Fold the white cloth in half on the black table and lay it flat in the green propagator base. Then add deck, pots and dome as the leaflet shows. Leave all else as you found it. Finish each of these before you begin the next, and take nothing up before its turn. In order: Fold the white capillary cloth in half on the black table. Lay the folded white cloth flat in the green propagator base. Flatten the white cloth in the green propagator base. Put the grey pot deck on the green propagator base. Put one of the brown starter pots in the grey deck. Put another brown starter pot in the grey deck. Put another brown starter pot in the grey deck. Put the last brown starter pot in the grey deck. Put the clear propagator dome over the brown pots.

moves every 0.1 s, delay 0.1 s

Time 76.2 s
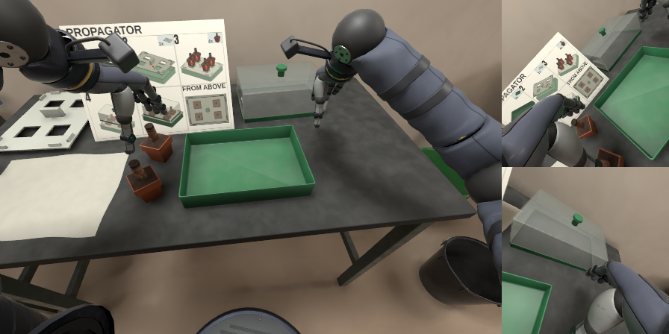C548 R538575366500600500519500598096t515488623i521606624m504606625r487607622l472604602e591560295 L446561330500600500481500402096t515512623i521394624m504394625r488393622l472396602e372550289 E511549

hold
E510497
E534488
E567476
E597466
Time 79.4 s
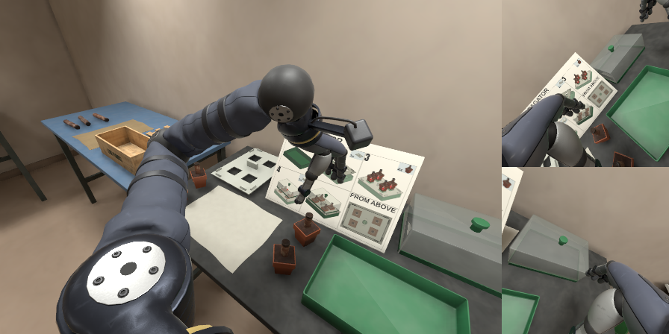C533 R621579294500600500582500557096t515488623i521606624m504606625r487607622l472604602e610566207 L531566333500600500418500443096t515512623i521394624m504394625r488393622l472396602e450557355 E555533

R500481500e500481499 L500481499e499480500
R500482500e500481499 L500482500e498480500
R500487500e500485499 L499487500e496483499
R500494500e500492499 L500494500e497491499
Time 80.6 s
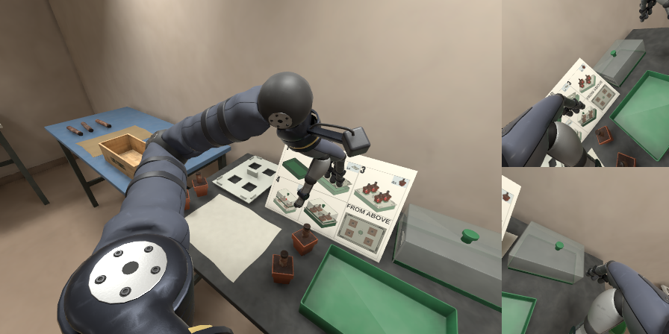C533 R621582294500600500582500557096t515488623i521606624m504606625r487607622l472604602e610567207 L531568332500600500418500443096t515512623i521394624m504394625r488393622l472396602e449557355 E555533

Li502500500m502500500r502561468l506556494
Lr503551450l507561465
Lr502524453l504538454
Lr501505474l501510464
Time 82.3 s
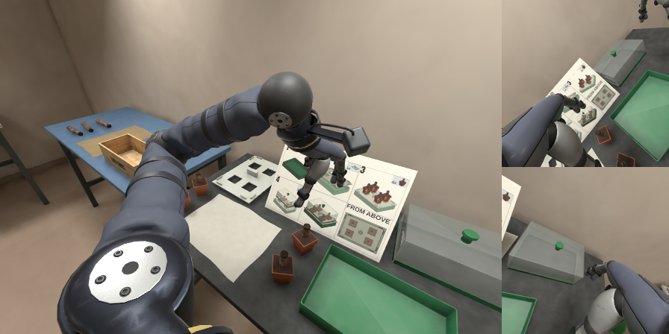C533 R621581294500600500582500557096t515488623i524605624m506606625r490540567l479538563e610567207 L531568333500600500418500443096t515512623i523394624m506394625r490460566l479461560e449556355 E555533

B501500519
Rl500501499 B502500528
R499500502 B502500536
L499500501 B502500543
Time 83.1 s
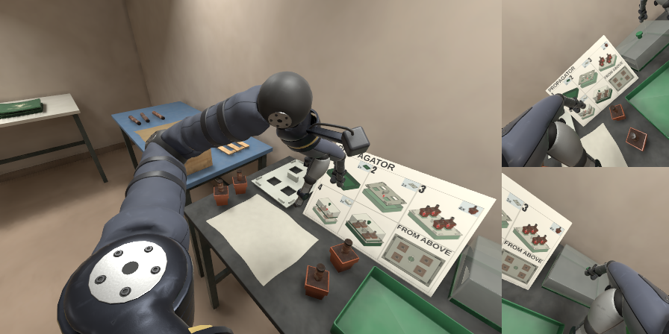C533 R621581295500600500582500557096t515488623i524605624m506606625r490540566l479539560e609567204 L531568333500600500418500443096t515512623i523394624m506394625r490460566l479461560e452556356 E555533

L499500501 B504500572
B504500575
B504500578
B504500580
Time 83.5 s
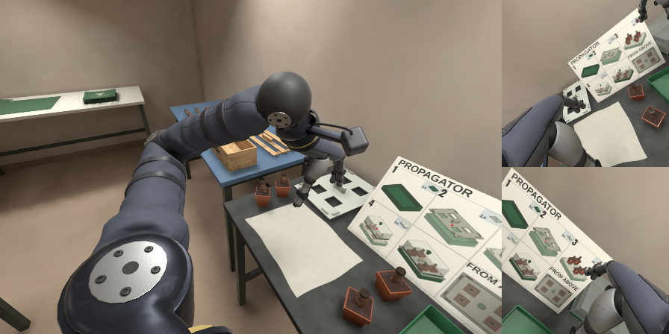C533 R621582295500600500582500557096t515488623i524605624m506606625r490540566l479539560e609567203 L530568333500600500418500443096t515512623i523394624m506394625r490460566l479461560e452556356 E555533

B504500580
B504500580
B504500579
B504500577
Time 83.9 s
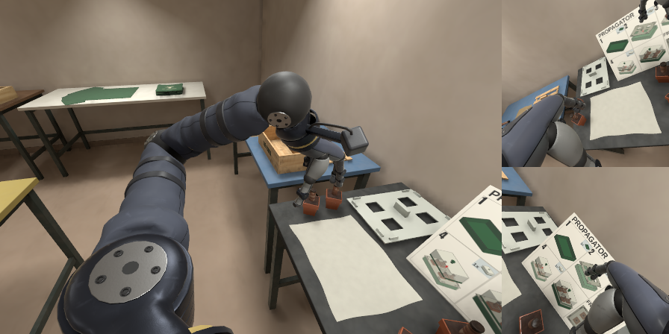C533 R621582295500600500582500557096t515488623i524605624m506606625r490540566l479539560e609567203 L530568333500600500418500443096t515512623i523394624m506394625r490460566l479461560e452556356 E555533

B504500574
B503500570
B503500565
B503500559
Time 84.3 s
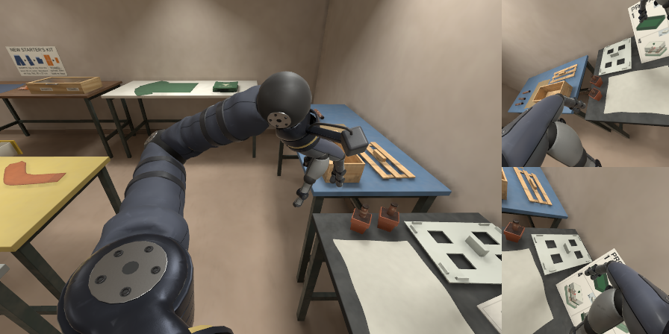C533 R621582295500600500582500557096t515488623i524605624m506606625r490540566l479539560e609567204 L530568333500600500418500443096t515512623i523394624m506394625r490460566l479461560e451556356 E555533

B503500553
L501500499 B503500546
B502500538
R501500499 B501500530
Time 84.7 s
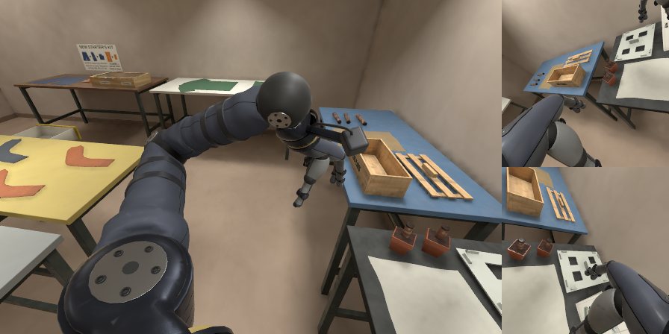C533 R621582295500600500582500557096t515488623i524605624m506606625r490540566l479539560e610567205 L530568333500600500418500442096t515512623i523394624m506394625r490460566l479461560e450556355 E555533

B501500522
R500499498 B501500514
R501500498 L502500499
hold
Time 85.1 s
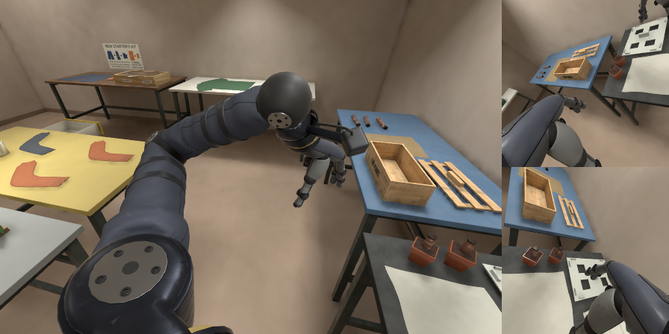C533 R621581295500600500582500557096t515488623i524605624m506606625r490540566l479539560e610567207 L531568333500600500418500443096t515512623i523394624m506394625r490460566l479461560e449557355 E555533

hold
hold
hold
hold
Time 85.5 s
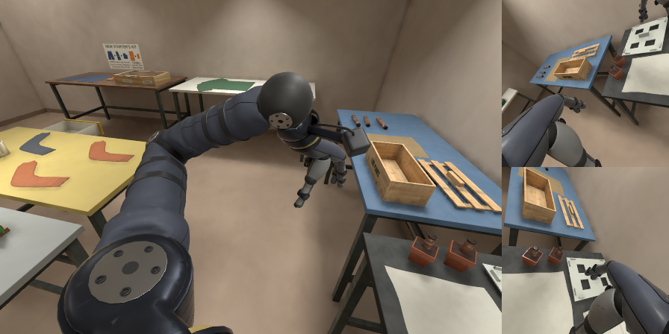C533 R621581294500600500582500557096t515488623i524605624m506606625r490540566l479539560e610567207 L531568333500600500418500442096t515512623i523394624m506394625r490460566l479461560e449557355 E555533

E494502
E475505
E447510
E415516
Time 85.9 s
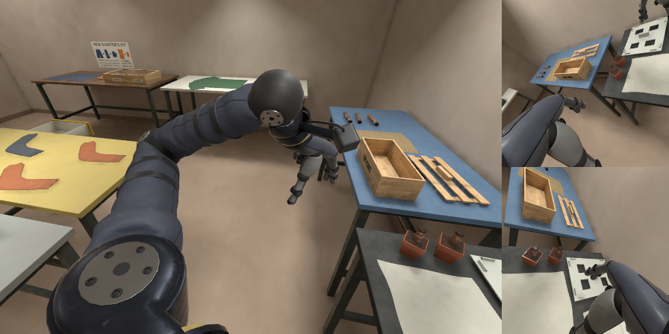C533 R617581302500600500578500562096t515488623i524605624m506606625r490540566l479539560e611566214 L524567335500600500422500438096t515512623i523394624m506394625r490460566l479461560e441556352 E552534

E387522
E364526
E350528
E345529
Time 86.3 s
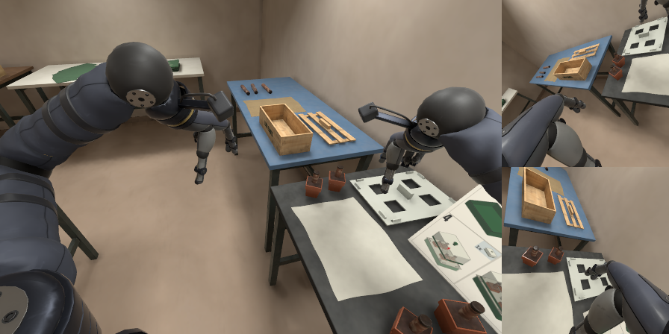C539 R566579352500600500539500592096t515488623i524605624m506606625r490540566l479539560e603564272 L469565336500600500461500408096t515512623i523394624m506394625r490460566l479461560e387554312 E523539

E349528
E363526
E385522
E413517
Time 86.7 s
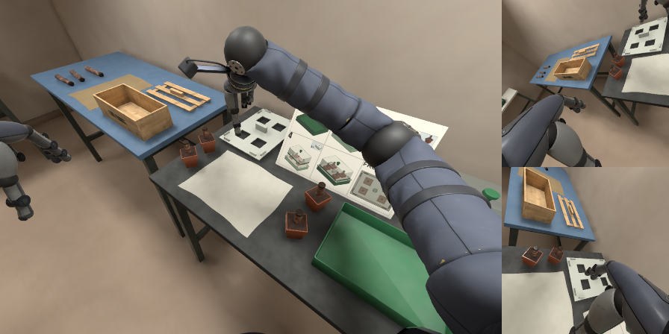C546 R476576371500600500475500597096t515488623i524605624m506606625r490540566l479539560e554561329 L408562299500600500525500403096t515512623i523394624m506394625r490460566l479461560e358551231 E486546

E447510
hold
hold
hold
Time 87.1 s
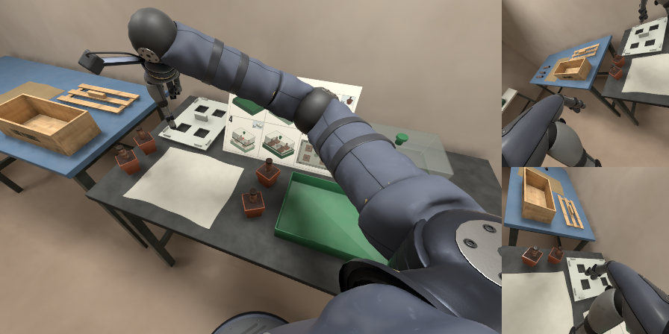C549 R443575362500600500453500588096t515488623i524605624m506606625r490540566l479539560e528560341 L394561277500600500547500412096t515512623i523394624m506394625r490460566l479461560e361550199 E472549

hold
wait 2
R502510504500495500500t500502501i500496501m500498500 L504507506500498500500t500498501i501504501m500502500
R503522509500490500500t500509501i500489501m500491500 L509516514500497500500t500495501i500505501
R505533514500487501500t500511501i500486501m500488500 L514524524500495500500t500482504i500511503m500509501r500500498l500500498
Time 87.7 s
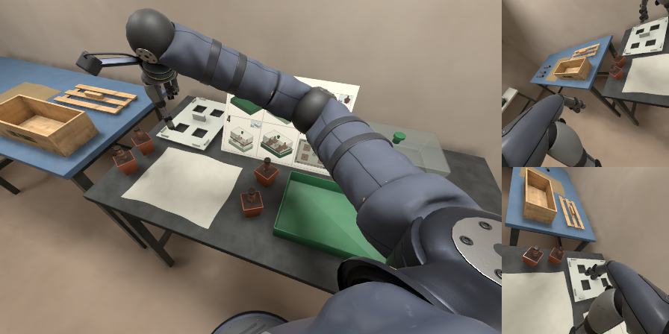C549 R442577363500600500450500586096t515488623i524604625m506606625r490540566l479539560e529562341 L394563278500600500549500413096t515512623i523395625m506394625r490460566l479461560e361551200 E471549

R506538516500484501500t500513501i500488500m500488500 L517531530501493500500t500495501i500508500m500507500r500499500l501500500
R507540517500482501500t500512500i500496500m500488500 L519534532501492500500t500491500i500511500m500511500r500500501
R506539516501482501500t500505500i500496500m500495500 L519535531501492500500t500495499m500511500r500500501l500500501
R506539516501483502500t500505500i500496500m500495500 L519535531501492501500t500493499i500502499m500511500
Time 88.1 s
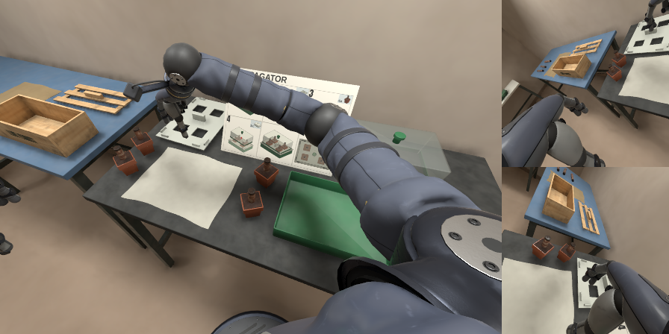C549 R444593369499600500431500572073t515503625i524590626m506591625r490540566l479539560e537571340 L401575289500600500557500418080t515501625i523408626m506403625r490460566l479461560e362557215 E471549

R506540516500483502500t500505500i500497500m500498500l500500499 L519534531501492501500t500499500i500503500m500505500
R506540516500483501500t500515499i500494500m500493499r500501498l500500498 L520534531501493500500t500498500i500503500m500503500e513512537
R506539516500482501500t500503500i500498500m500498500r500501500l501500500 L519535532501493500500t500497500i500502500m500502500e514506535
R506539516500482501500t500497500i500501500 L518534531501492500500t500484499i500506500m500508499r500500498l501500498e517511535
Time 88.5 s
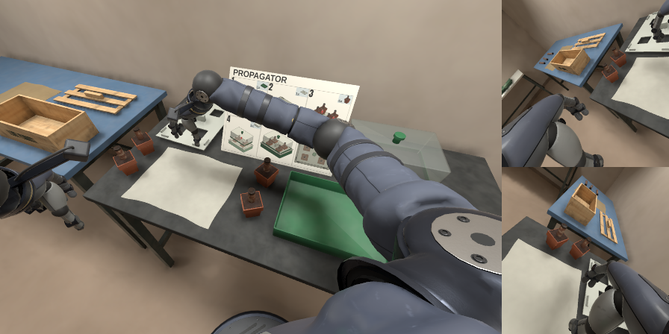C549 R447611376498600500414498551060t515511624i524586626m506586625r490540566l478539559e543578338 L410591304500600501566501425068t515496625i523413626m506413626r490460566l478461560e367564233 E471549

R506538516500483501500i500502500r500500501l500500501 L519534531501492500500t500498500i500501500m501500500r500499500l501500500e521517535
R504532513500486501500m500501500 L519534531501493501500t500490499i500507500m500505499r500500499l500500499e523518533
R503523509501490501500 L519534531501493501500t500506500i500498500m500496500r500500501l500500501e525518531
R502512504501495501500t500499500 L519534531501492500500e526519528
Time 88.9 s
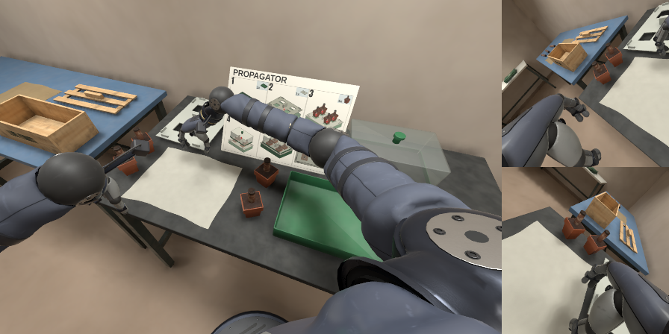C549 R449627383497600499404497528062t515509624i524586626m506585625r490541566l479539560e540583336 L418607318499600502575502433056t515487625i523416626m506417625r490459565l479461559e376571249 E471549

L519534531501492500500e528517527
L519534530501493500500e530516525
L518532529501493500500e530515522
L513525522501494500500e524511517
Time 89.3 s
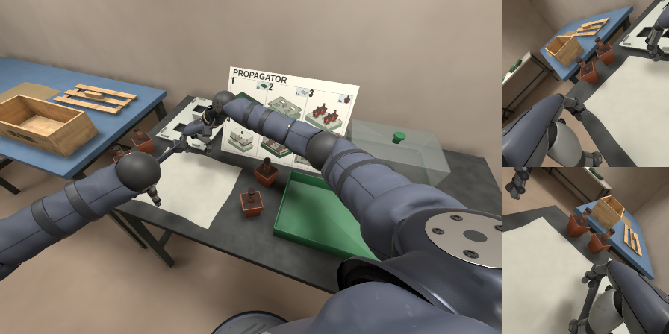C549 R449630384496600499403496524063t515508624i524586626m506586625r490541566l478539560e540584335 L427622332498600503582503443062t515491625i523414626m506414625r490460566l479461560e388578261 E471549

R500500500 L509516515501496500500
L504507507
hold
L500500500
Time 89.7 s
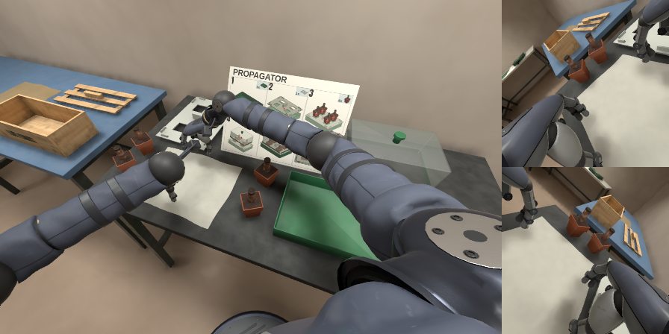C549 R449630384496600499403496524063t515508624i524586626m506586625r490541566l478539560e540584335 L431630339498600503585503448062t515492625i523414626m506414625r490460566l479461560e396582267 E471549

hold
R500501500 L500501500
R501508500 L500508500
R502516500 L501515500
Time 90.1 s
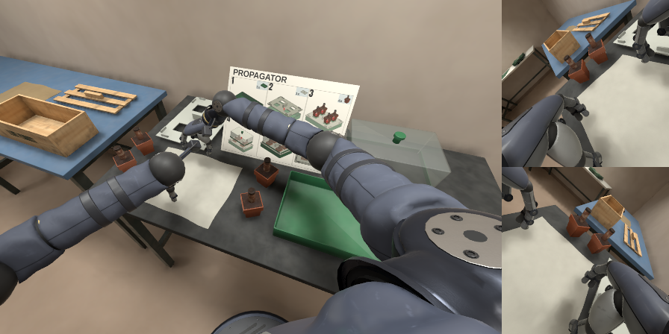C549 R449630384496600499403496524063t515508624i524586626m506586625r490541566l478539560e540584335 L431630339498600503585503448062t515492625i523414626m506414625r490460566l479461560e397582267 E471549

R502518500 L502517500
R502515500 L501516500500501500500
R502512500 L500513500
R500509500 L500509500
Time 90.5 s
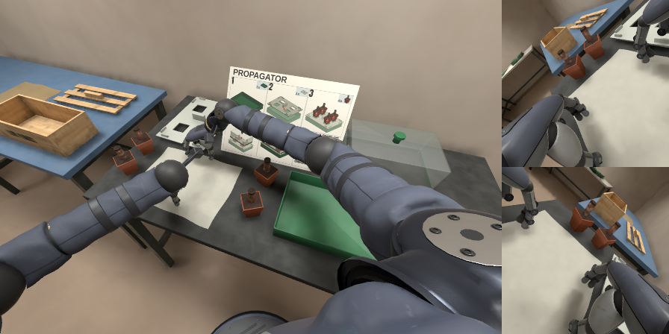C549 R450637384496600499403496524063t515508624i524586626m506586625r490541566l478539560e539587334 L432637339498600503585503448062t515492625i523414626m506414625r490460566l479461560e398585266 E471549

R500508500 L501508500
R500508500 L500508500
R500505500 L500505500
hold
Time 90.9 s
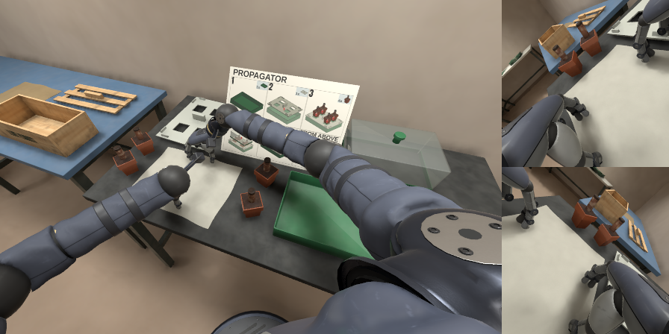C549 R450641385496600499403496524063t515508624i524586626m506586625r490541566l478539560e539588333 L432641339498600503585503447062t515492625i523414626m506414625r490460566l479461560e399587265 E471549

hold
R500503500 L500502500
R500505500 L500503500t500501500
hold
Lt499502500
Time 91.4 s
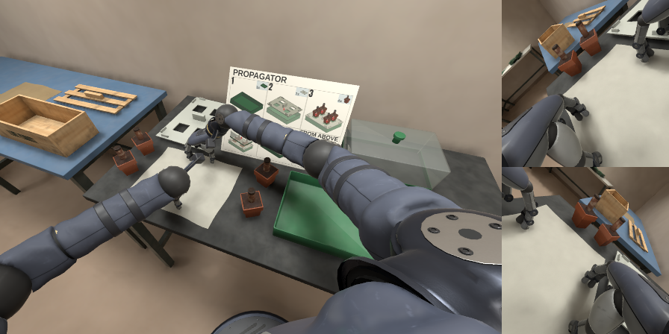C549 R450641385496600499403496524064t515507624i524586626m506586625r490541566l478539560e538588333 L432641340499600503585503447062t515491625i523414626m506414625r490460566l479461560e399587266 E471549

Rt501501500
Rt501502500
Rt500505500i500497500m500496500 L499503500500500501500t500497500i500503500m500504500
R500504500t500506500i500496500m500495500 Lt500496500i500504500m500505500
R499503500i500496500m500495500 L498503500i500504500m500505500
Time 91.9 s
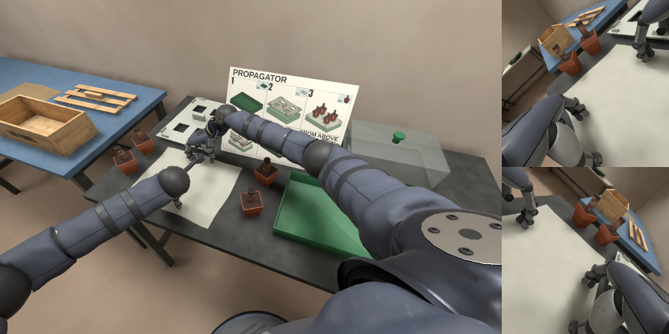C549 R450641385496600499403497524062t515507624i524584626m506584625r490541566l478539560e538588333 L431641340499600503585503447060t515491624i523416626m506416625r490460566l479461560e399587266 E471549

R498503501t500506500i500495500m500495500 L497503501t500495500i500505500m500505500
Ri500495500m500495500 L496503502i500505500m500505500
R497502501t500502500i500495500m500495500 Li500505500m500505500
R496502501i500495500m500495500 L495503501t500499500i500505500m500505500
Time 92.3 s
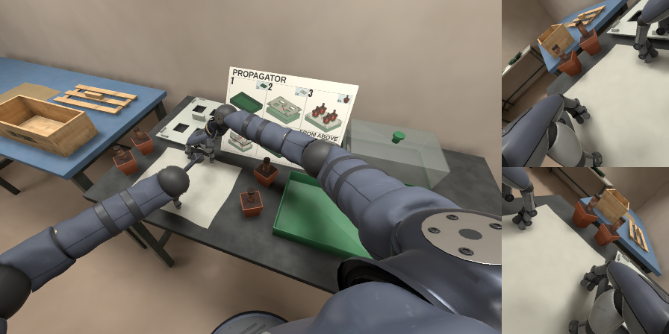C549 R450641385496600499403497524055t515508624i524578626m506577625r490541566l478539560e537588334 L431641340499600503585503447055t515492624i523422626m506422625r490460566l479461560e398587266 E471549

R496502502i500495500m500495500 L495503501t500499500i500505500m500505500
R497502502i500494500m500495500 L495502501t500499500i500506500m500505500
R497502501t500503501i500494500m500495500 L495502501t499498500i500506500m500505500
R497502501i500494500m500495500 L496502502t499498500i500506500m500505500
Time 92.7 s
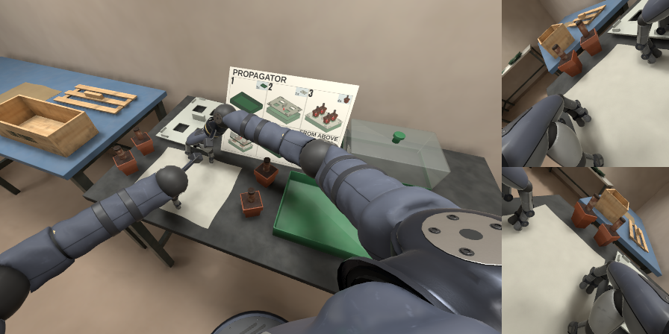C549 R449641385496600499403497524052t515505624i524572626m506571625r490541566l478539560e536588333 L430642340499600503585503447052t516495624i523428626m506428625r490460566l479461560e398587265 E471549

Rt500503500i500494500m500495500 L497502502i500506500m500505500
R497502501t500502500i500494500m500495500 L497502502t499497500i500506500m500505500
R497502502t500502500i500494500m500495500 L496502502i500506500m500505500
R497502502t500502500i500494500m500495500 L496502501i500506499m500505500
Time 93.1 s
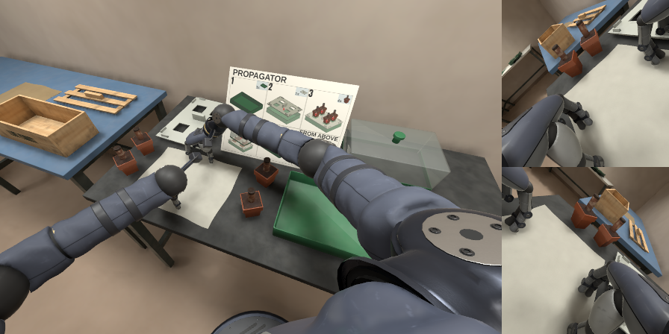C549 R448641386496600499403497524048t515502624i524564626m506565625r490541566l478539560e535588333 L429642340499600503585503447047t516498624i523436626m506435625r490460566l479461560e398587265 E471549

R497502501i500494500m500495500 L495502501i500506499m500505500
R497502501i500494500m500495500 Li500505500m500505500
R497502502i500493499m500495500 L495502502i500504500m500505500
Ri500493499m500495500 Li500504500m500505500
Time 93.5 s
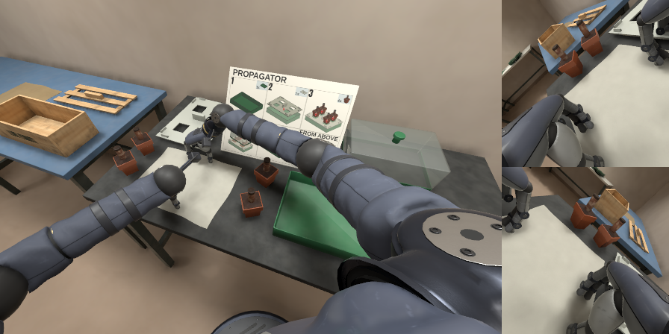C549 R447641386496600499403497524041t516502624i524558626m506559625r490541566l478539560e534588333 L429642341499600503585503447041t516498624i523442625m506441625r490460566l479461560e398587265 E471549

R497502501i500493500m500495500 L496502501i500505500m500505500
R497502501i500495500m500495500 L496502501i500504500m500505500
R497502501i500495499m500495500 L496502502i500505500m500505500e498496501
R498502501m500494500 L496502502i500505499m500505499
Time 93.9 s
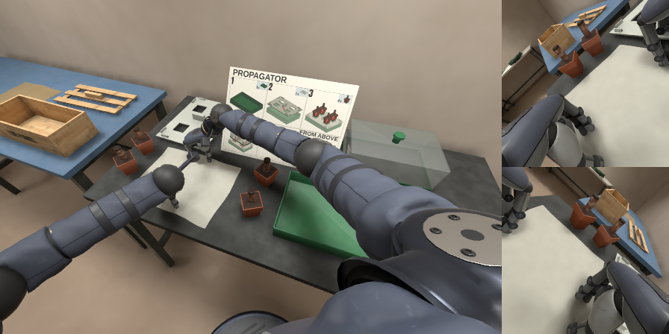C549 R446641386496600499403496524034t516503624i524550626m506553626r490541566l478539560e533587333 L428642341499600503585503447035t516497624i524448625m506446626r490460566l479461560e397587265 E471549

R498502501m500494499 L496502501i500505499m500505500
R498502501t500508500i499500500m500498499 Lt499494501i500501500m500501500
R499502501t500513500i499497499m500496498r500500498l501500498 L497501501t499489500i499501500m500501499r500500499l500500499
R498502501t500517499i498495498m500496497r500500497 L496502501t500483500i499504499m500504498r500500497l500500497
